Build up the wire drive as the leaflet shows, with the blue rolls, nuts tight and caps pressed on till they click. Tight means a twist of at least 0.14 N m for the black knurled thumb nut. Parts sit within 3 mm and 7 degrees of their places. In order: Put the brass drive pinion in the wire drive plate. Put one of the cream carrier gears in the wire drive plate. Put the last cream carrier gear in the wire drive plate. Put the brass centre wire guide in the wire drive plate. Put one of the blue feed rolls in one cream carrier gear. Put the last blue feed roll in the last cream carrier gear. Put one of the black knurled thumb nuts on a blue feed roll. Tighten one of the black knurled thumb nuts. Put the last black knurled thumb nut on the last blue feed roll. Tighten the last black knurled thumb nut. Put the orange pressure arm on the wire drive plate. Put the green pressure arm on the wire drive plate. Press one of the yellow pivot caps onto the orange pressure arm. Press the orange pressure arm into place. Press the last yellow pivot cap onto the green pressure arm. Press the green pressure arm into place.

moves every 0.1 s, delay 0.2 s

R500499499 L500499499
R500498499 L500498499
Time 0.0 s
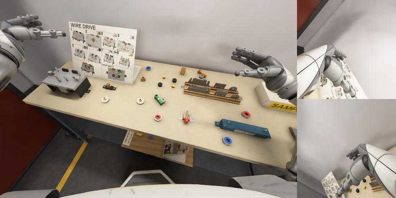C551 R578558339407498537537498593104t509490633i525612635m507613635r489613631e618626239 L421536352551510585585507448104t509510633i525388635m506387635r489387631e349569259

R500495499e500495501 L500495499e500496500
R500490499e499490500 L500490499e500491500
R500485498e499485500 L500484498e500486500
R500481498e500482500 L500480498e500482501
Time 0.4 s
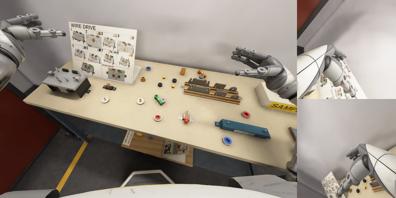C551 R578558339407498537537498593104t509490633i525612635m507613635r489613631e618626239 L421536352551510585585507448104t509510633i525388635m506387635r489387631e349570259

R500476499e502478502 L500476499e500478502
R500472499e504475504 L500473499e500475503
R500473499e503476503 L500473499e500476502
R500477499e500478501 L500476499e500478501
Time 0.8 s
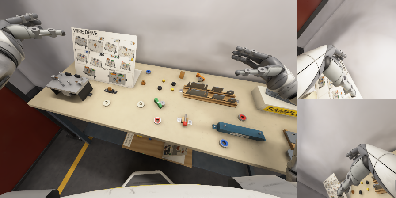C551 R578557339407498537537498593104t509490633i525612635m507613635r489613631e618627240 L421535352551510585585507448104t509510633i525388635m506387635r489387631e349570259

R500477499e500478501 L500477499e500478501
R500478499e499479500 L500478498e500479500
R501478499e499478500 L500478498e500479500
R501477499e499478500 L500477499e500478500
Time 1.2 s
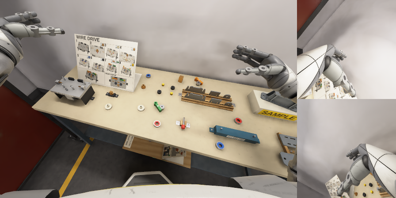C551 R578556339407498537537498593104t509490633i525612635m507613635r489613631e619626240 L421534352551510585585507448104t509510633i525388635m506387635r489387631e349569259

R500476499e500477501 L500476499e500477501
R500476499e501477501 L500475499e500477501
R500478498e500478500 L500477498e500479501
R500479498e499479500 L500479498e500480500
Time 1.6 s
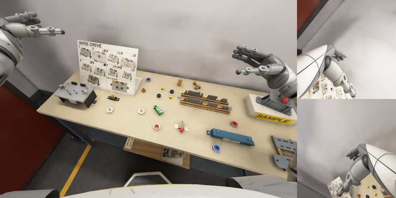C551 R578556339407498537537498593104t509490633i525612635m507613635r489613631e619625240 L421534352551510585585507448104t509510633i525388635m506387635r489387631e349568259

R500478499e499479501 L500479498e500479501
R500476499e500478502 L500476499e500478501
R500478499e500478501 L500477499e500479501
R500478499e500479500 L500478499e500479501
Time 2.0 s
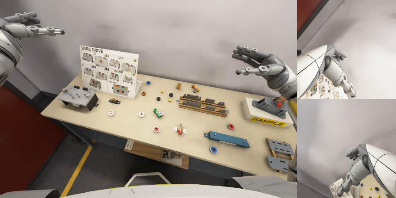C551 R578556339407498537537498593104t509490633i525612635m507613635r489613631e619626240 L421534352551510585585507448104t509510633i525388635m506387635r489387631e349569259

R500478499e500479501 L500478499e500479501
R500477498e500479501 L500478499e500479501
R500479498e499480500 L500479498e500480501
R500479499e500479501 L500478498e500480501
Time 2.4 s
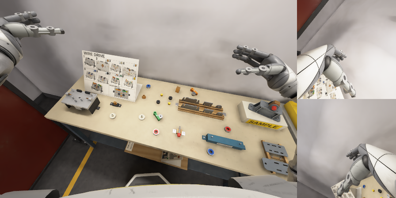C551 R578556339407498537537498593104t509490633i525612635m507613635r489613631e619625240 L421534352551510585585507448104t509510633i525388635m506387635r489387631e349568259

R500479499e500479501 L500478498e500480501
R500478499e500479501 L501479499e500480501
R500479499e499479500 L501479499e500480500
R500480499e498480499 L500480499e500480500
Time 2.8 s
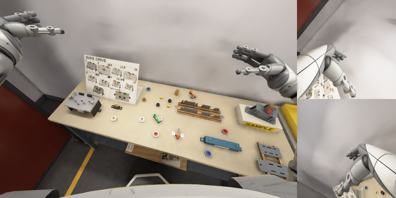C551 R578556339407498537537498593104t509490633i525612635m507613635r489613631e619626240 L421534352551510585585507448104t509510633i525388635m506387635r489387631e349569259

R500483498e496482498 L500482498e500483498
R500487498e496486498 L500487498e501487498
R500492498e498491500 L500492498
L500497499
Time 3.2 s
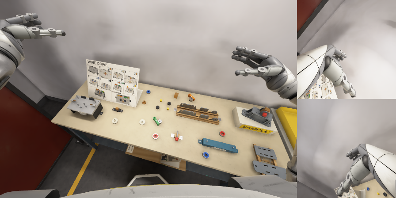C551 R578558338407498537537498593104t509490633i525612635m507613635r489613631e618626239 L421535352551510585585507448104t509510633i525388635m506387635r489387631e349570259

hold
hold
R501498499
hold
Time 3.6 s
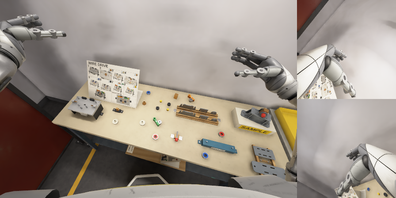C551 R578558338407498537537498593104t509490633i525612635m507613635r489613631e618626239 L421536352551510585585507448104t509510633i525388635m506387635r489387631e349569259

B500502501
B502510505
B506522511
B509535518
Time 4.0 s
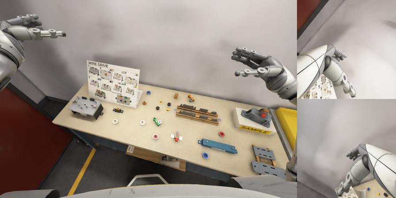C551 R578558339407498537537498593104t509490633i525612635m507613635r489613631e618626239 L421536352551510585585507448104t509510633i525388635m506387635r489387631e349569259

B511546524
B512556529
B514562531
B514565533
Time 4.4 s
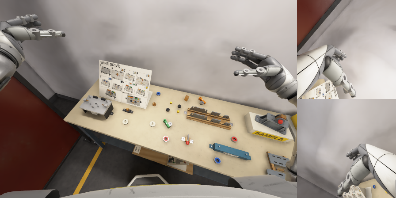C551 R577558339407497537537498593104t509490633i525612635m507613635r489613631e619626238 L420536352551510585585507448104t509510633i525388635m506387635r489387631e350569259

B514564533
B513560531
B512554528
B510545523
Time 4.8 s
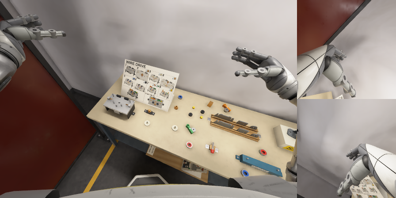C551 R578558338407498537537498593104t509490633i525612635m507613635r489613631e622626237 L421536352551510585585507448104t509510633i525388635m506387635r489387631e353569259

B508533517
B505520510
hold
hold
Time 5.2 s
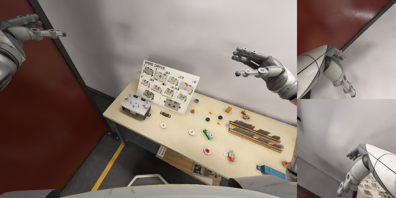C551 R578558338407498537537497593104t509490633i525612635m507613635r489613631e621626238 L421536352551510585585506448104t509510633i525388635m506387635r489387631e352569259

hold
hold
hold
hold
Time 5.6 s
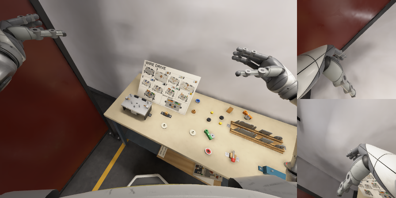C551 R578558338407497537537498593104t509490633i525612635m507613635r489613631e616626239 L421535352551510585585507448104t509510633i525388635m506387635r489387631e348569259

hold
hold
hold
hold
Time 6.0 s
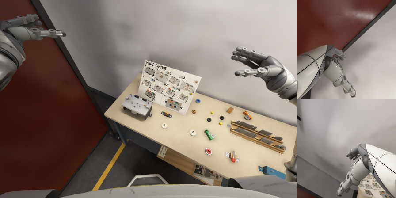C551 R578558339407498537537498593104t509490633i525612635m507613635r489613631e618626239 L421536352551510585585507448104t509510633i525388635m506387635r489387631e349569259

Ri498500500m499486499r500495501
Ri495500500m498458489r499471498
Ri493500500m499441463r499437474
Ri494500499m501453449r500439447
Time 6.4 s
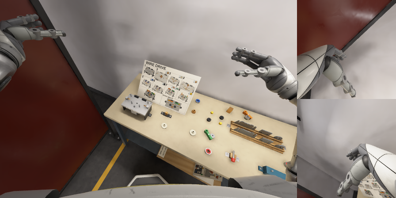C551 R578558339407498537537498593101t509490633i524612635m506603635r489610632e618626239 L421536352551510585585507448104t509510633i525388635m506387635r489387631e349569259

Rm502478459r506466449
Rm501495481r503493469
Rr500501489
Rm500500499r499500494
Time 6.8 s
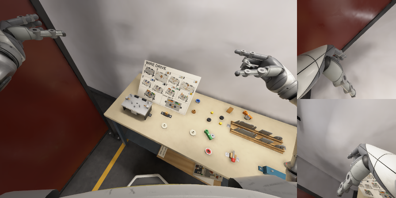C551 R578558339407498537537498593071t509490633i517608636m507547583r490543580e618626239 L421536352551510585585507448104t509510633i525388635m506387635r489387631e349569259

Rm500500499r499500497
R499499499499500502500
R498497499498499505500
R497495499497497510500e500500501
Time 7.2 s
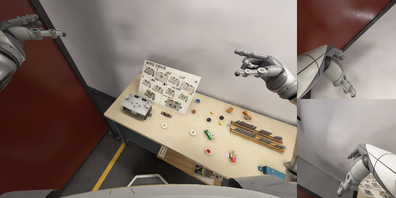C551 R578558339407498537537498593071t509490633i517608636m507547580r489544572e618626239 L421536352551510585585507448104t509510633i525388635m506387635r489387631e349569259

R497494499495496515500
R496494499493495519500e499500499
R496492499490494523500e500500499
R497491500488493527500e500500499
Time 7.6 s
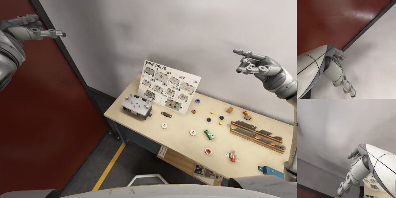C551 R576556339407484534532509594071t509490633i517608636m507547580r489544571e617626239 L421536352551510585585507448104t509510633i525388635m506387635r489387631e349569259

R498491502486492532500e498501500
R499492504483490536500e498502499
R501494506480489539500e498502499
R503497507478488542500e498502499
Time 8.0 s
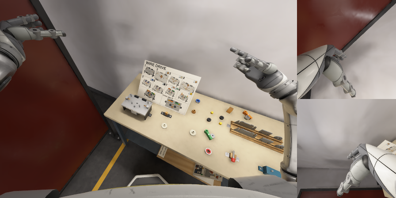C551 R576551339417453530513536592071t509490633i517608636m507547580r489544571e617626238 L421536352551510585585507448104t509510633i525388635m506387635r489387631e349569259

R504501510476486546500e498502498
R506505513473485548500e498502498
R507511515470484550500e497502498
R507518517468483552500e497502497
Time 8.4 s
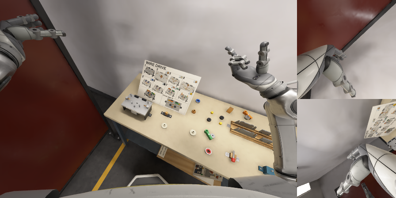C551 R578549344451422538465558574071t509490633i517608636m507547580r489544571e617627238 L421536352551510585585507448104t509510633i525388635m506387635r489387631e349569259

R505525519466483554500e497502497
R503532521465483555500e497502497
R500538520464483557500e497502497
R498544518464483558500
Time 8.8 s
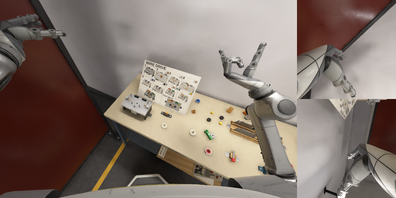C551 R583558353498428569413536535071t509490633i517608636m507547580r489544571e615628236 L421536352551510585585507448104t509510633i525388635m506387635r489387631e349569259

R496548516464485558500
R495552513464488559500
R496553509465492559500
R497553504468497559500
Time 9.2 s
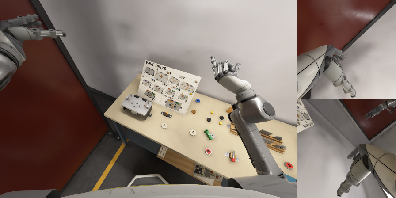C551 R582579362518482597407466511071t509490633i517608636m507547580r489544571e614629234 L421536352551510585585507448104t509510633i525388635m506387635r489387631e349569259

R498552500470502559500e476514489
R501551497473507558500e474513487
R505548494476511556500e471513486
R506546491479514554500e466514485
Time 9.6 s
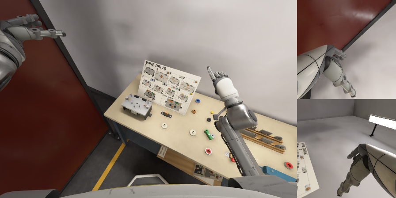C551 R581603364505538592461416537071t509490633i517608636m507547580r489544571e606633230 L421536352551510585585507448104t509510633i525388635m506387635r489387631e349569259

R507544487482518551500e464513485
R508542484484520548500e463512485
R508539482487521543500e463510487
R507536482488521539500e465508489
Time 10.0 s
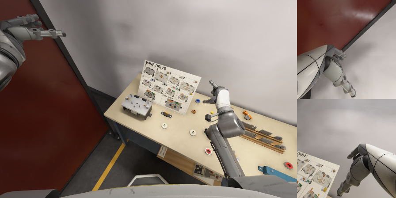C551 R582624360484559579535429561071t509490633i517608636m507547580r489544571e593638224 L421536352551510585585507448104t509510633i525388635m506387635r489387631e349569259

R506532482490521534500e468506491
R504528482492519529500e472504492
R503524483493517524500e476503494
R502519485494514520500e480502496
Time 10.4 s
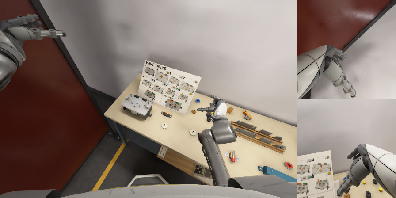C551 R584639353473559576580470552071t509490633i517608636m507547580r489544571e579642218 L421536352551510585585507448104t509510633i525388635m506387635r489387631e349569259

R502515488496511515500e484502497
R502510491497508510500e489501499
R501505495498505505500e494501500
R501501498
